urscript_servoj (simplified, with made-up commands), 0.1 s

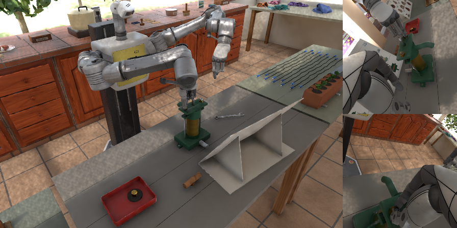R joints 96 40 -67 68 134 -93 -72, 658 -61 225, 0 0 -100, -60 80 0, 1, tips 16 37 134, 17 62 136, 7 47 78, -11 43 69. L joints 102 79 -80 114 117 -55 -6, 600 204 266, 0 0 -100, -49 87 0, 12, tips 15 -31 134, 16 -70 135, 7 -47 80, -11 -43 71. Torso joints 595. Base. Camera 1269 -652 765, -63 53 -57, 65 76 -3
right: servoj([1.6766, 0.7021, -1.1666, 1.1904, 2.3340, -1.6226, -1.2556])
right: rq_move(253)
right: set_thumb([0.016, 0.037, 0.134])
right: set_index([0.017, 0.062, 0.136])
right: set_middle([0.007, 0.047, 0.078])
right: set_ring([-0.011, 0.043, 0.069])
left: servoj([1.7879, 1.3800, -1.4017, 1.9857, 2.0461, -0.9636, -0.0991])
left: rq_move(226)
left: set_thumb([0.015, -0.031, 0.134])
left: set_index([0.016, -0.070, 0.135])
left: set_middle([0.007, -0.047, 0.080])
left: set_ring([-0.011, -0.043, 0.071])
set_torso([0.595])
set_base([0.000, 0.000, 0.0000])

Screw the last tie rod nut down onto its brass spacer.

right: servoj([1.6893, 0.8374, -1.2470, 1.4077, 2.3043, -1.3174, -0.9147])
right: rq_move(255)
right: set_thumb([0.017, 0.052, 0.130])
right: set_index([0.019, 0.048, 0.130])
right: set_middle([0.007, 0.047, 0.075])
right: set_ring([-0.011, 0.043, 0.066])
left: servoj([1.7886, 1.3802, -1.4018, 1.9869, 2.0452, -0.9637, -0.0977])
left: set_middle([0.007, -0.048, 0.079])
left: set_ring([-0.010, -0.043, 0.071])
set_base([0.000, 0.000, 0.0001])
